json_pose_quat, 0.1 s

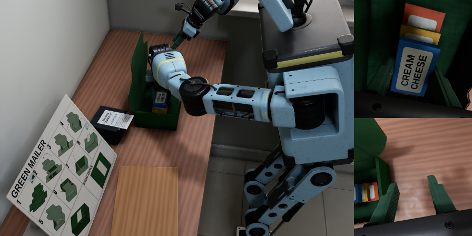R 459 -340 1016, 58 1 -81, -1 -100 -2, 44. L 492 -129 891, 0 0 -100, -100 3 0, 52. Base. Camera 314 1189 1982, 6 -74 -67, -100 -10 2
{"right": {"position": [0.459, -0.340, 1.016], "rotation": [0.006, -0.952, 0.008, -0.305], "gripper": 0.044}, "left": {"position": [0.492, -0.129, 0.891], "rotation": [0.001, -0.698, 0.716, 0.000], "gripper": 0.052}, "base": [0.000, 0.000, 0.000]}

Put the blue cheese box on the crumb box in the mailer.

{"left": {"position": [0.493, -0.128, 0.891], "rotation": [0.001, -0.701, 0.713, 0.000], "gripper": 0.079}}
